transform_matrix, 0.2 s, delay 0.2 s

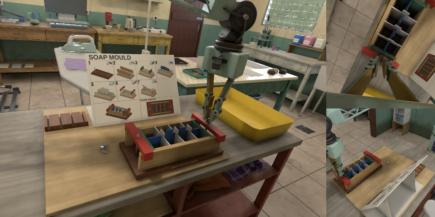R 1066 -297 149, 0 0 -100, -35 94 0, 13. Camera 562 -785 484, 46 77 -45, 88 -46 13
matrix: -0.937 -0.349 -0.002 1.066 -0.349 0.937 -0.001 -0.297 0.002 0.000 -1.000 0.149; gripper: 0.013

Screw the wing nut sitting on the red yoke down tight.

matrix: -0.936 -0.352 -0.001 1.066 -0.352 0.936 -0.001 -0.303 0.002 0.000 -1.000 0.167
